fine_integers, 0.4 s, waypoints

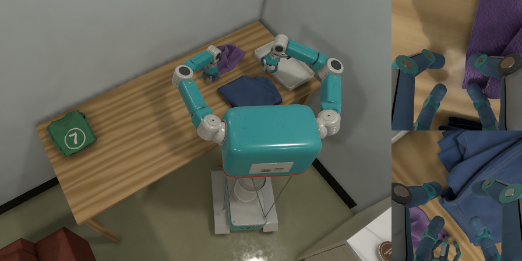R 500 -88 949, 10 10 -99, -70 71 0, 46, tips 0 -29 123, 30 0 123, 0 30 123, -29 0 123. L 553 231 800, -6 6 -100, 100 -4 -6, 39, tips 0 26 124, 26 0 123, 0 -26 123, -26 0 124. Base. Camera -633 370 2351, 47 -2 -88, -5 -100 0
49988,-8835,94882,-11474,27847,767,4584,0,-2946,12301,2972,0,12292,0,2978,12296,-2948,0,12290,55280,23050,79987,-22031,-21173,-34,3862,0,2614,12352,2566,0,12321,0,-2588,12305,-2616,0,12400,0,0,0

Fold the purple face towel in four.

49973,-8840,94898,-11472,27843,764,4617,0,-2970,12308,3006,0,12301,0,3013,12305,-2982,0,12298,55267,23079,81008,-22602,-21080,-183,3874,0,2600,12361,2554,0,12325,0,-2599,12284,-2679,0,12353,-27,0,1
